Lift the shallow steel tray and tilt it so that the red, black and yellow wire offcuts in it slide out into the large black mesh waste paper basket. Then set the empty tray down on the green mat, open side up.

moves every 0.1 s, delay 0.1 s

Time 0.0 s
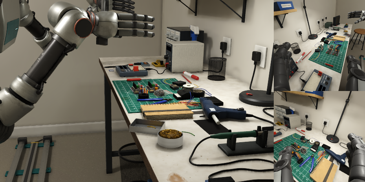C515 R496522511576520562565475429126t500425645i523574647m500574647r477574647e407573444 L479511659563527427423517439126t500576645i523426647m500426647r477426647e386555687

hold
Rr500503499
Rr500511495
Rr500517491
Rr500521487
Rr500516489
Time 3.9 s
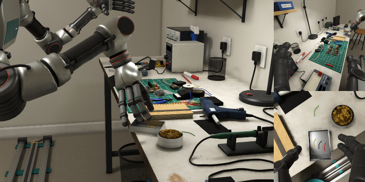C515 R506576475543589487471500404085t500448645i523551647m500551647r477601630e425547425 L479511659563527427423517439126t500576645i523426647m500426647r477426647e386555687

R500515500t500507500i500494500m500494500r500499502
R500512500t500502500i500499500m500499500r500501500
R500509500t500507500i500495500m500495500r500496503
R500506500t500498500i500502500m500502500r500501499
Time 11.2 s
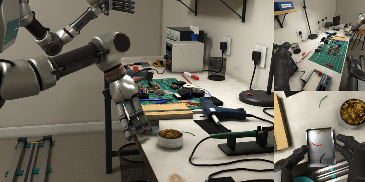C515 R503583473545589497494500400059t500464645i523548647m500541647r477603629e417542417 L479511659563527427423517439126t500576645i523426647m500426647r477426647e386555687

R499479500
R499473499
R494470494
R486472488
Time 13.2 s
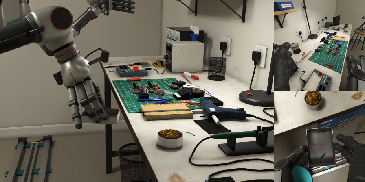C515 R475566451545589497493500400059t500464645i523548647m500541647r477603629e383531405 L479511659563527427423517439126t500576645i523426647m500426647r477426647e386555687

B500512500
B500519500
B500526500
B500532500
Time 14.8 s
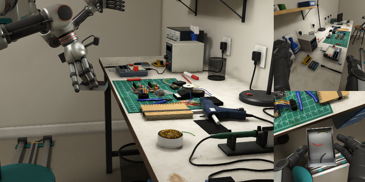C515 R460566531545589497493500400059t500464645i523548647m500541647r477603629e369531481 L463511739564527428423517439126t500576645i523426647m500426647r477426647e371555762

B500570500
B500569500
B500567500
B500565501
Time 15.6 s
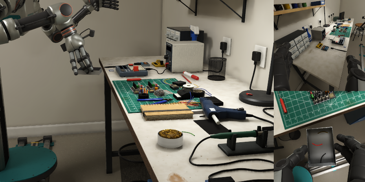C515 R449566591545589497493500400059t500464645i523548647m500541647r477603629e356531545 L451511800564526428423517438126t500576645i523426647m500426647r477426647e358555827

B500545500
B500540500
B501534500
B501528500
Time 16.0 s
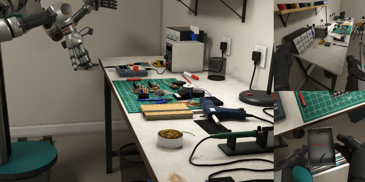C515 R445566609545589497493500400059t500464645i523548647m500541647r477603629e353531563 L447511818564526428423517438126t500576645i523426647m500426647r477426647e355555845

B499521500
B499515500
B501508500
hold
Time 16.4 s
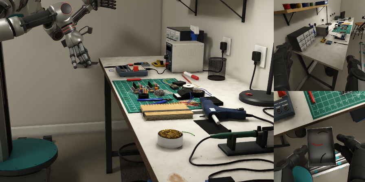C515 R444566616546589497493500400059t500464645i523548647m500541647r477603629e352531570 L446511825564526428423517438126t500576645i523426647m500426647r477426647e354555852

hold
hold
hold
hold
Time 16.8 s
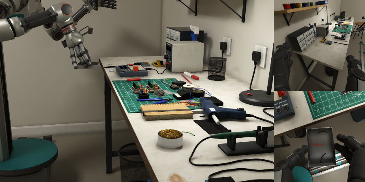C515 R444566616545589497493500400059t500464645i523548647m500541647r477603629e352531570 L446511824564527428423517439126t500576645i523426647m500426647r477426647e354555851

hold
hold
hold
hold
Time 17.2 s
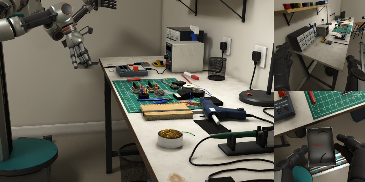C515 R444566616545589497493500400059t500464645i523548647m500541647r477603629e352531570 L446511824564527428423517438126t500576645i523426647m500426647r477426647e354555852

hold
R500501500 L500501500
R500504500e500504500 L500504500e500504500
R500509500e500509500 L500509500e500509500
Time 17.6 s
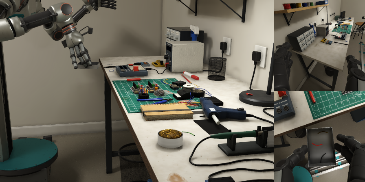C515 R444567616545589497493500400059t500464645i523548647m500541647r477603629e352532570 L446512824564527428423517438126t500576645i523426647m500426647r477426647e353556852

R500514500e500514500 L500514500e501514500
R500518500e500518500 L500519500e500518500
R500522500e500521500 L500523500e499521499
R500525500e499522501 L500525500e498523499
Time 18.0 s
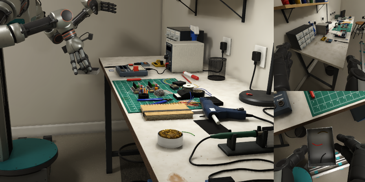C515 R444574616545589497493500400059t500464645i523548647m500541647r477603629e352537570 L446519824564527428423517438126t500576645i523426647m500426647r477426647e353562851

R500522500e500521500 L500522500e499521500
R500521500e500521500 L500521500e500521500
R500521500e500521500 L500521500e500521500
R500520500e500521500 L500521500e500521500
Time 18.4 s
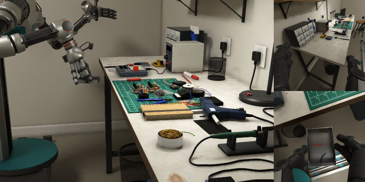C515 R444584616545589497493500400059t500464645i523548647m500541647r477603629e351547570 L446529824564526428423517438126t500576645i523426647m500426647r477426647e353571851

R500520500e500521500 L500521500e500520500
R500519500e500520500 L500519500e500520500
R500520500e500520500 L500519500e500520500
R500519500e500520500 L500519500e500520500
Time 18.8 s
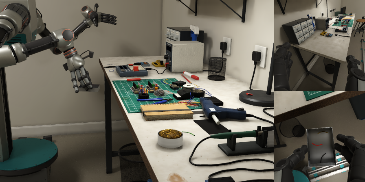C515 R444593616545589497493500400059t500464645i523548647m500541647r477603629e351556570 L446538824564526428423517438126t500576645i523426647m500426647r477426647e353581851

R500519500e500520500 L500520500e500520500
R500520500e500519500 L500520500e500520500
R500520500e500519500 L500520500e500520500
R500519500e500520500 L500520500e500520500
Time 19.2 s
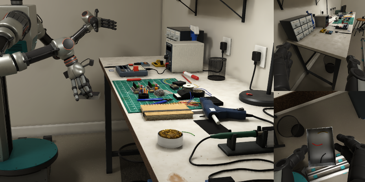C515 R444602616545589497493500400059t500464645i523548647m500541647r477603629e351565570 L446547824564526428423517438126t500576645i523426647m500426647r477426647e353590851

R500519500e500520500 L500520500e500520500
R500519500e500520500 L500520500e500520500
R500519500e500519500 L500518500e500519501
R500519500e500519500 L500518500e500519501
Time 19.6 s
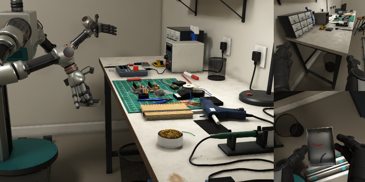C515 R444612616545589497493500400059t500464645i523548647m500541647r477603629e351576570 L446557824564526428423517438126t500576645i523426647m500426647r477426647e353601851

R500518500e500519500 L500518500e501519501
R500515500e501519499 L500516500e502518501
R500510500e502514499 L500510500e502513502
L500504500e501506501
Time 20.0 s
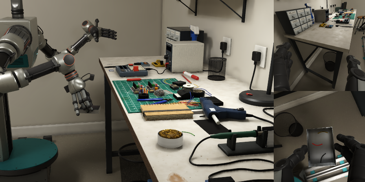C515 R444619616545589497493500400059t500464645i523548647m500541647r477603629e351583570 L446563824564527428423517438126t500576645i523426647m500426647r477426647e353607851

hold
hold
hold
L500501500
R500501500
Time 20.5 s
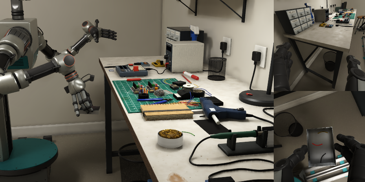C515 R444619616545589497493500400059t500464645i523548647m500541647r477603629e352584570 L446564824564527428423517438126t500576645i523426647m500426647r477426647e354608852

R500505503501502501500
R501511508501505502500
R503520514502509503500
R503528520504512504500
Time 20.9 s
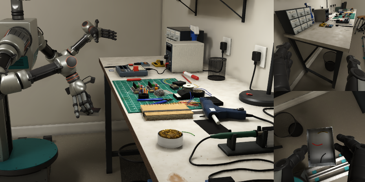C515 R444623618543590496488501401059t500464645i523548647m500541647r477603629e354584570 L446564824564527428423517438126t500576645i523426647m500426647r477426647e354608852

R504535525505515505500e531506505
R504541529506518506500e531528516
R505544532507519506500e524548528
R505545534507519506500e517555536
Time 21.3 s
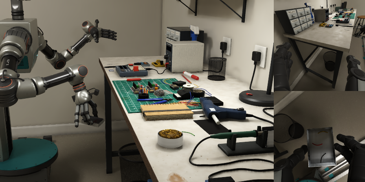C515 R446639630534594493463507407059t500464645i523548647m500541647r477603629e367588573 L446564824564527428423517438126t500576645i523426647m500426647r477426647e354608852

R505545534507519505500e511552539
R504545533508520504500e505546539
R504545532509520504500e500541538
R505545532509519503500e498536539
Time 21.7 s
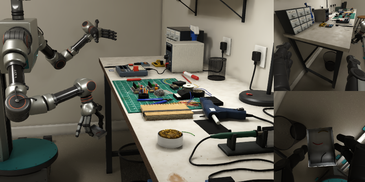C515 R449662647524597496433514427059t500464645i523548647m500541647r477603629e372616594 L446564824564527428423517438126t500576645i523426647m500426647r477426647e354608852

R506544532509520502500e496533539
R508543533510520501500e495529540
R518535533513520501500e500525540
R530525532516520500500e508520540
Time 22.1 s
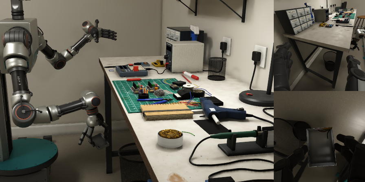C515 R452679660521598504416520450059t500464645i523548647m500541647r477603629e371626607 L446564824564527428423517438126t500576645i523426647m500426647r477426647e354608852

R539516530518519498500e512516538
R544509529519518497500e514512536
R546507528520517496500e517508535
R547507527520517496500e518505535
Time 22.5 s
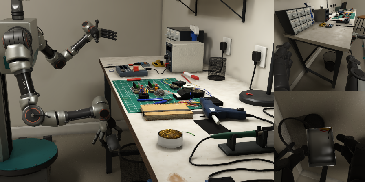C515 R472686676527592527406531487059t500464645i523548647m500541647r477603629e379634629 L446564824564527428423517438126t500576645i523426647m500426647r477426647e354608852

R545506527520516497500e518503535
R543504527521516497500e518501534
R536499525523515496500e512501529
R527493522524514495500e503503525
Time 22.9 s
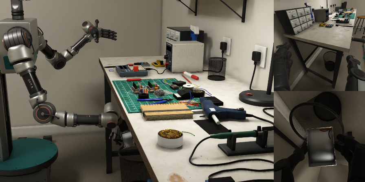C515 R489688688536581545407533516059t500464645i523548647m500541647r477603629e386635641 L446564824564527428423517438126t500576645i523426647m500426647r477426647e354608852

R520489518524513495500e497504524
R515487517525511494500
R511489513525510493500
R508492507525509493500
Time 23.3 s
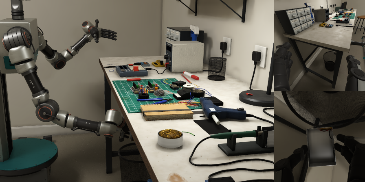C515 R497683698550557565414527543059t500464645i523548647m500541647r477603629e386636652 L446564824564527428423517438126t500576645i523426647m500426647r477426647e354608852

R504494503525508492500
R501497500524508490500
R499498499522509489500
R499498500518510489500
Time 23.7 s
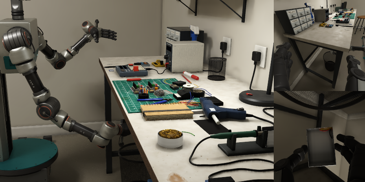C515 R499680700564524573423517561059t500464645i523548647m500541647r477603629e385636663 L446564824564527428423517438126t500576645i523426647m500426647r477426647e354608852

R499499500514509489500
R500499500512507490500
R500499500510506492500
R500499501507504495500
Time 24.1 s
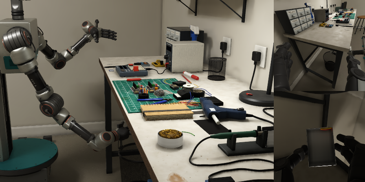C515 R499679700574497567433513573059t500464645i523548647m500541647r477603629e387634671 L446564824564527428423517438126t500576645i523426647m500426647r477426647e354608852

R500499501504502497500
hold
hold
hold
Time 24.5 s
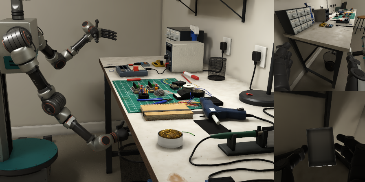C515 R499678700576491565436512576059t500464645i523548647m500541647r477603629e390633672 L446564824564527428423517438126t500576645i523426647m500426647r477426647e354608852

hold
hold
hold
hold
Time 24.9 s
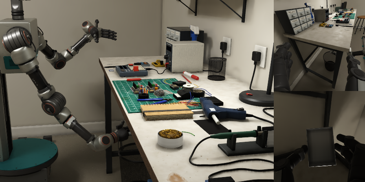C515 R499678700576491565436512576059t500464645i523548647m500541647r477603629e390633672 L446564824564527428423517438126t500576645i523426647m500426647r477426647e354608852

hold
hold
hold
hold
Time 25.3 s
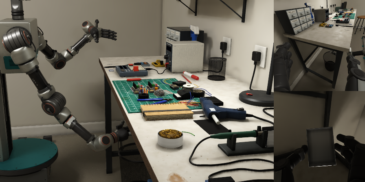C515 R499678700576491565436512576059t500464645i523548647m500541647r477603629e390633672 L446564824564527428423517438126t500576645i523426647m500426647r477426647e354608852

R493499494494499501500
R485497487488498503500
R477494481482496505500e455516491
R471491476476493505500e453515479
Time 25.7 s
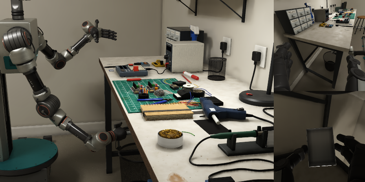C515 R494678696574502567434519572059t500464645i523548647m500541647r477603629e382636672 L446564824564526428423517438126t500576645i523426647m500426647r477426647e354608852

R467490472472491504500e455513465
R466490472470489503500e461508455
R466490472469488501500e469503450
R466487471470486499500e476499449
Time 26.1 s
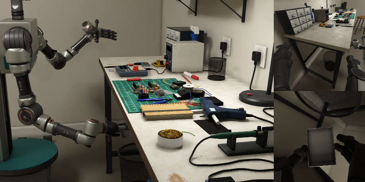C515 R478674682563541566423545545059t500464645i523548647m500541647r477603629e359642652 L446564824564526428423517438126t500576645i523426647m500426647r477426647e354608852

R467477468471484498500e482494446
R468468465472482497500e488489443
R469461463473481496500e493485441
R470457463473481496500e497480440
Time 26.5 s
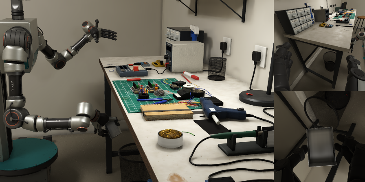C515 R465664669551564558419559507059t500464645i523548647m500542647r477603629e353639634 L446564824564526428423517438126t500576645i523426647m500426647r477426647e353608852

R470456462474480495500e499475440
R470456462475478494500e500470441
R471457463476477495500e502465443
R472456463476476496500e505459445
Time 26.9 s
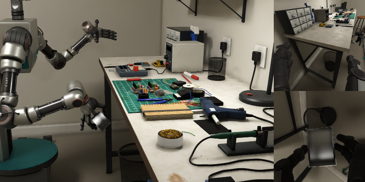C515 R449643650542581540432557454059t500464645i523548647m500542647r477603629e351625602 L446564824564526428423517438126t500576645i523426647m500426647r477426647e354608852

R479453464477476497500e512455448
R488449465478475497500e520453454
R497446465479476496500
R503444466481477495500
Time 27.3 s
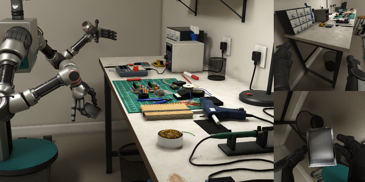C515 R443621635535590524459538417059t500464645i523548647m500542647r477603629e358604582 L446564824564526428423517438126t500576645i523426647m500426647r477426647e353608852

R505443467482476494500
R505442467482477493500
R506443467483479493500
R506444468485481493500e508462485
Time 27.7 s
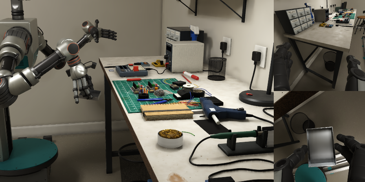C515 R444599622538592513490518402059t500464645i523548647m500542647r477603629e363590573 L446564824564526428423517438126t500576645i523426647m500426647r477426647e353608852

R509444470489485494500e506463486
R513445472492489495500
R523451474495492496500
R535460477496493498500
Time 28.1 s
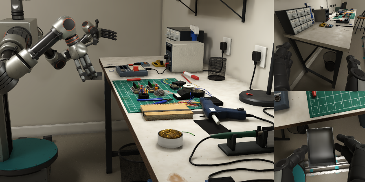C515 R451572607544589508514502401059t500464645i523548647m500542647r477603629e369569567 L446564824564526428423517438126t500576645i523426647m500426647r477426647e354608852

R549477484498493499500
R558493492499494499500
R557504495500496499500
R550511496500498498500
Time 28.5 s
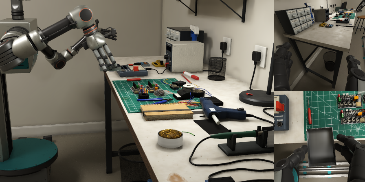C515 R472566603543590510523500403059t500464645i523548647m500542647r477603629e376551566 L446564824564527428423517438126t500576645i523426647m500426647r477426647e354608852

R537516496500499498500
R525519498
R513521499
R504522500
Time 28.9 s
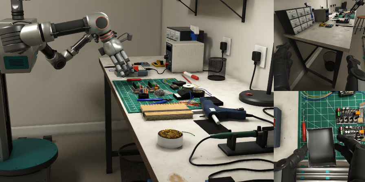C515 R487573601543589511525500403059t500464645i523548647m500542647r477603629e383535569 L446564824564527428423517438126t500576645i523426647m500426647r477426647e354608852

R500519500
R499516500
R499512500
R500508500
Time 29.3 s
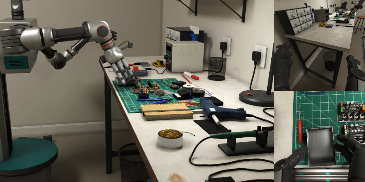C515 R487580601544589511524500403059t500464645i523548647m500542647r477603629e383537569 L446564824564527428423517438126t500576645i523426647m500426647r477426647e354608852

R500506500
R500504500
hold
hold
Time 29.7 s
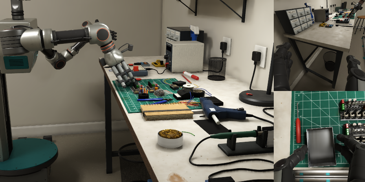C515 R487583601544589511524500403059t500464645i523548647m500542647r477603629e383538568 L446564824564527428423517438126t500576645i523426647m500426647r477426647e354608852

Rt500499500m500495500
Rt500499500m500499500
R500499500i500501500m500501500
R500498500t500499500i500502500m500502500
R500495500t500498500i500503500m500503500
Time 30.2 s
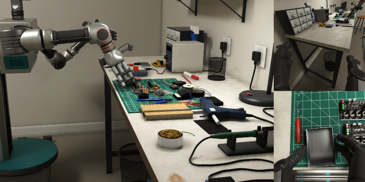C515 R487582601544589511524500403062t500463645i523549647m500543647r477603629e383538568 L446564824564527428423517438126t500576645i523426647m500426647r477426647e354608852

R499492500t500497500i500504500m500503500
R499485500t500488500i500508500m500507500
R498479500t500488500i500506500m500505500
R492473499i500503500m500503500
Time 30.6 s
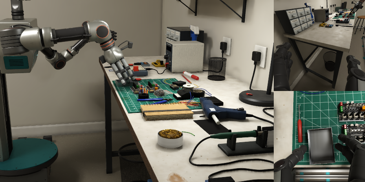C515 R487577601544589511524500403073t500457646i523555647m500548647r477603629e383536569 L446564824564527428423517438126t500576645i523426647m500426647r477426647e354608852

R484470497i500499500
R478471495i500497500
R476474494i500496500
R477477495i500495500
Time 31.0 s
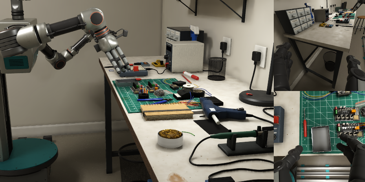C515 R480566600545589511524500403081t500450645i523555647m500549647r477603629e380540567 L446564824564526428423517438126t500576645i523426647m500426647r477426647e354608852

R480480496i500495500
R484485497
R488488498
R494493499
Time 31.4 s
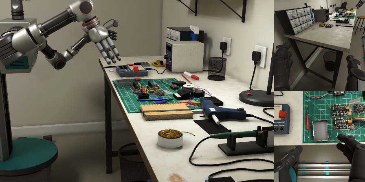C515 R471557598545589511524500403081t500450645i523550647m500549647r477603629e377545566 L446564824564526428423517438126t500576645i523426647m500426647r477426647e354608852

R498498499
hold
hold
hold
